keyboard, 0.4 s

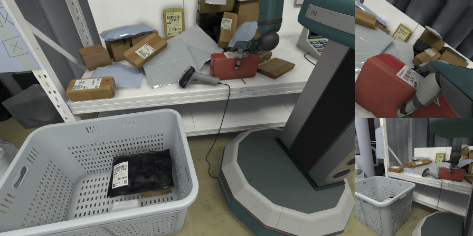R 270 411 880, -21 92 32, -9 -34 93, 89, tips 15 -8 124, 21 104 125, 4 89 125. Camera 981, -3 67 74, 100 5 0

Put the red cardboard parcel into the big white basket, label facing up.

> d1 r6 s3 x19 thumb 1 10 -1 index 0 -7 1 middle 0 -5 -1
